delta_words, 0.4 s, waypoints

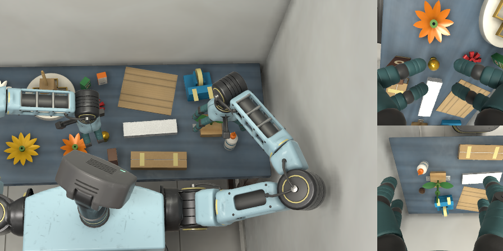R 198 1603 633, 0 100 0, -100 0 -5, 112, tips 19 -66 131, 19 66 131, -19 66 131, -19 -66 131. L -178 1759 666, -7 99 8, -36 -10 93, 30, tips 19 23 109, 19 -23 109, -19 -23 109, -19 23 109. Base. Camera 2667, 7 93 36, 100 -7 0

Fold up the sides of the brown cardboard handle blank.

R right 1 near 2 L right 1 up 1 near 1 open 1t500500500i500500500m500500500r500500500 B515509474
